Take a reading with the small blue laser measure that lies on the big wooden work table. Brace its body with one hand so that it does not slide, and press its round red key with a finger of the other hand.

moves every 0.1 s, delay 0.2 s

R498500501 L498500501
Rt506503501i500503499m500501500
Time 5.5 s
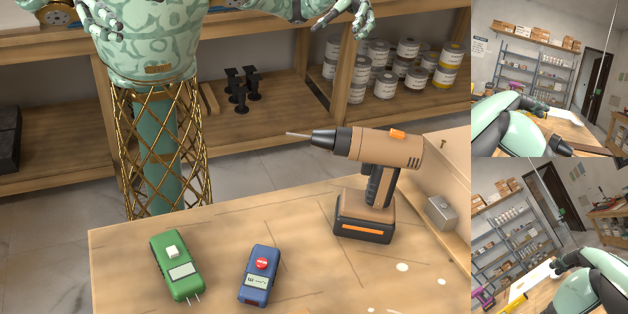C540 R468559390589525462460504409080t513490603i518589604m503590605e386551444 L546592449434538435441528576081t513510603i518411604m503411605e540617533

Rt531522501i501508497m500508499
Rt549548489i503521488m500519496 L499499501
Rt543570472i504527481m500530487
Rt511576460i504523481m500529483
Rt488557467i502514486m500516489
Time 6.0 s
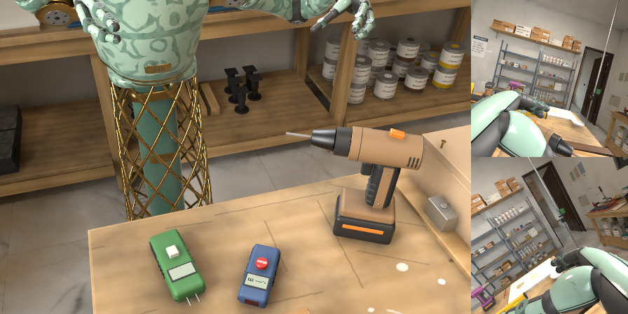C540 R468559390589525462460504409077t541507604i519597601m503598604e386551444 L546592449434538435441528576081t513510603i518411604m503411605e540617533

Rt485530481i501503497m500508493
Rt493508495i499499501
Rt496495505i494480516m500482512
Rt492482511i492451523m500437513
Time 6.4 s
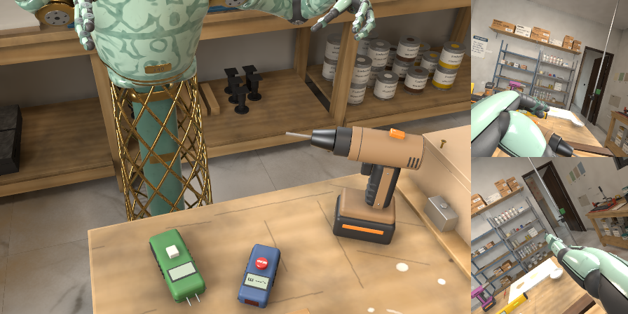C540 R468559390589525462460504409026t554583565i522618585m503625590e386551444 L546592449434538435441528576081t513510603i518411604m503411605e540617533

Rt482471509i494433517m501415484
Rt473463500i497445507m502434464
Rt475469494m502470464
Rt483480495m501494484
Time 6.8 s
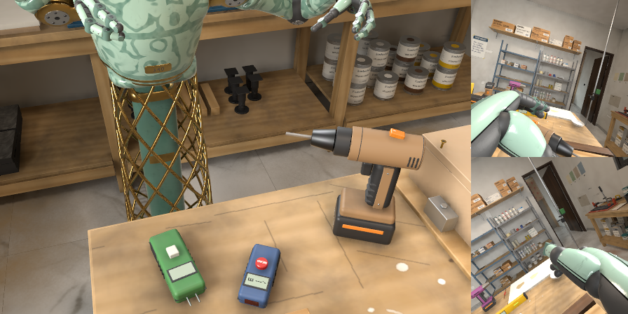C540 R468559390589525462460504409000t543569574i514576607m503567602e386551444 L546592449434538435441528576081t513510603i518411604m503411605e540617533

Rt492490497m500498494
Rt498497499i500498500m500499495
R499502501t498498498i501495499 L498502501
R499507501e502507499 L498507501e501507499
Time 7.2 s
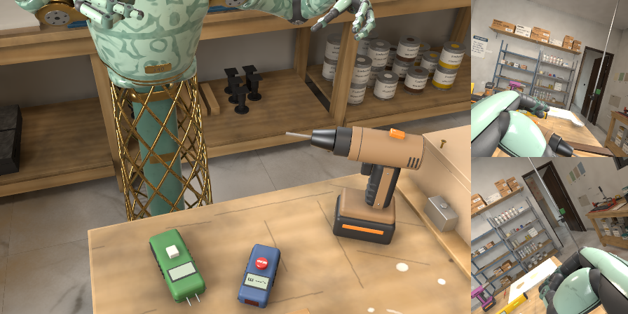C540 R468559390589525462460504409000t519540569i514545606m505537567e386551444 L546592449434538435441528576081t513510603i518411604m503411605e540617533

R498514501e502515499 L499514501e502514499
R498521501e501521499 L499520501e501519499
R498525501e501522498 L498525500e499522500
R498525501e501522498 L498525500e499522500
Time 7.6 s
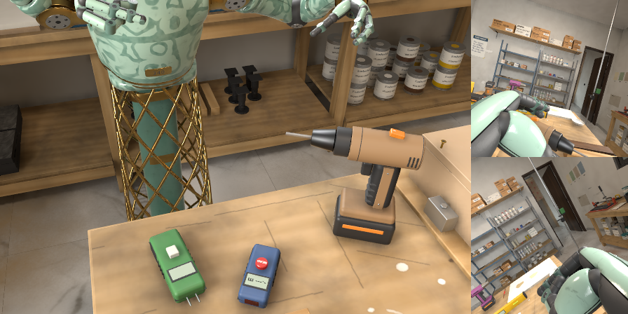C540 R468563390589525462460503409000t518538567i515541605m505536563e386554444 L546595449434538435441528576081t513510603i518411604m503411605e540620533

R498521501e502521499 L498521501e500521499
R498520501e502520499 L499519502e501520499
R499519501e502520499 L499519501e501519499
R499521501e502520499 L499520501e501519500
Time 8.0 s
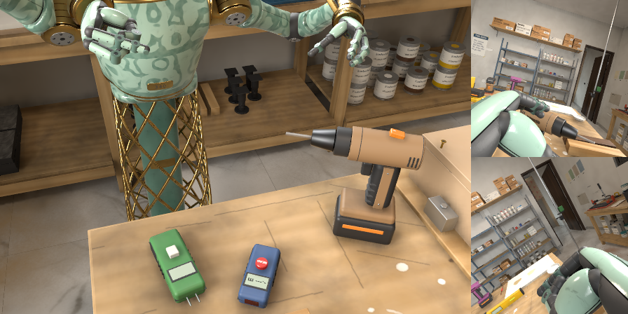C540 R468573390589525462460504409000t517538567i515540605m505536563e386564443 L546606449434538435441528576081t513510603i518411604m503411605e539630533

R499520501e502520499 L498520501e501519500
R498519501e501520499 L498519501e501519499
R498519501e501520499 L499518501e501519499
R498519501e501520499 L499519501e501519499
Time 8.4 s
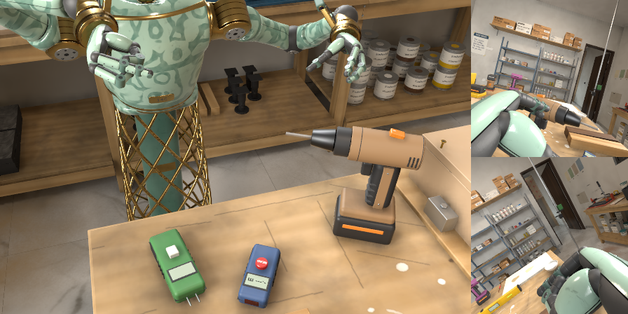C540 R468582390589525462460503409000t517538567i515540605m505536563e386572443 L546615449434538435441528576081t513510603i518411604m503411605e539639533

R498516501e502519500 L498516501e503517499
R499510501e502515501 L498510501e504513498
R499503501e502506501
hold
